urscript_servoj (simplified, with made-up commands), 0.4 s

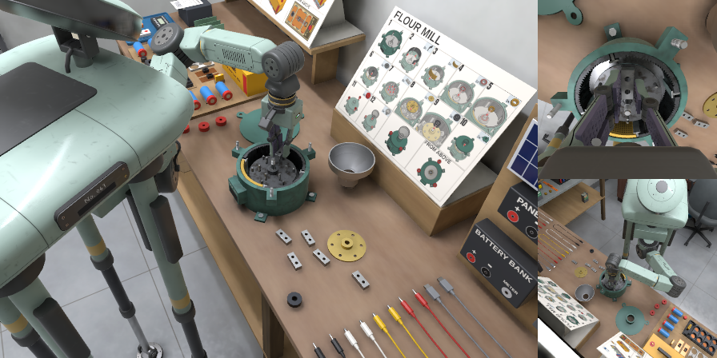R joints -34 104 62 129 61 101 78, 491 -180 915, 0 0 -100, 0 -100 0, 16. Torso joints 552. Base. Camera -224 -598 1651, 59 38 -71, 53 -85 0
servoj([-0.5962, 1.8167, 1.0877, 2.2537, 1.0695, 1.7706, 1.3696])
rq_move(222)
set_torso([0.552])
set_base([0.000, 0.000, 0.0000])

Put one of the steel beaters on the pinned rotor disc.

servoj([-0.6041, 1.8021, 1.0934, 2.2661, 1.0817, 1.7588, 1.3698])
rq_move(255)
